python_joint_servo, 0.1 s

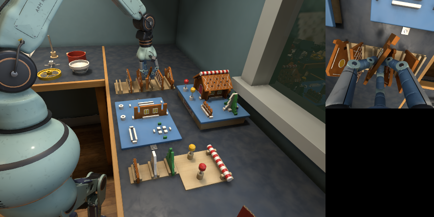R joints 38 28 100 4 41 -131, 389 -330 95, 2 -8 -100, -1 100 -8, 4, tips 0 -14 147, 6 5 145, -6 5 145. Torso joints 240. Base. Camera -493 -479 532, 81 6 -58, 11 -99 5
arm.servo_j([0.658, 0.494, 1.737, 0.075, 0.718, -2.284])
arm.gripper.move(0.004)
arm.move_thumb(0.000, -0.014, 0.147)
arm.move_index(0.006, 0.005, 0.145)
arm.move_middle(-0.006, 0.005, 0.145)
torso.move(0.240)
base.move(0.000, 0.000, 0.000)

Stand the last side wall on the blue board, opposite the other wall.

arm.servo_j([0.694, 0.459, 1.816, 0.059, 0.692, -1.993])
arm.gripper.move(0.000)
arm.move_thumb(0.000, 0.000, 0.140)
arm.move_index(-0.007, -0.005, 0.136)
arm.move_middle(0.007, -0.004, 0.136)
